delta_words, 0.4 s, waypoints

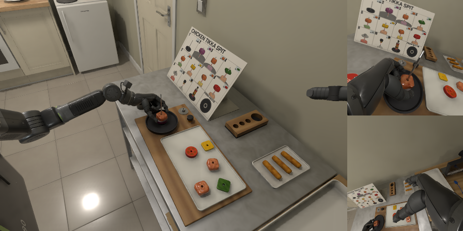R 239 171 207, -26 57 78, 95 29 10, 96, tips 15 -12 123, 21 106 124, 4 106 125, -13 107 122, -28 104 102. L -45 608 630, 64 61 -47, -59 0 -81, 38, tips 15 -10 125, 15 -83 126, 6 -43 74, -10 -40 66, -21 -39 60. Camera 675, 1 70 72, 100 -2 0

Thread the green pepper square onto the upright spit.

R right 0 tipaway 0 L left 33 up 24 near 1 tipaway 0 open 1t500500500i500500500m500500500r500500500l500500500
